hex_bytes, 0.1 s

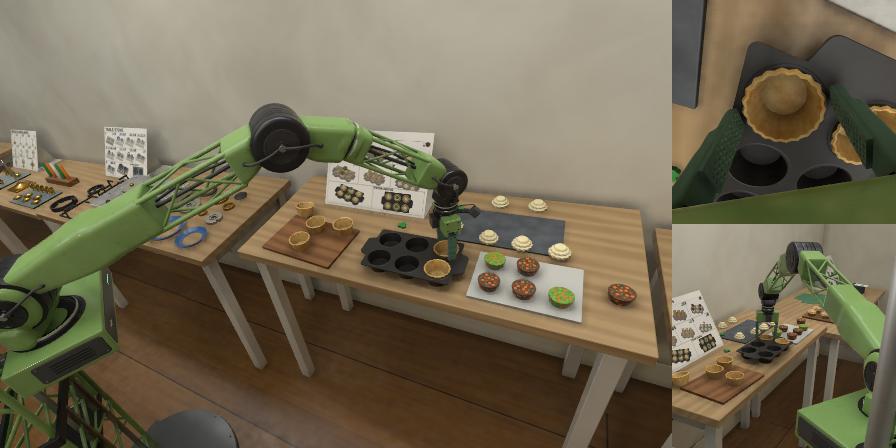R 200 776 878, 0 100 0, 11 0 -99, 84. Base. Camera 822, -11 58 81, 98 18 0

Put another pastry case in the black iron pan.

7F07F47DA80080080024D800800800
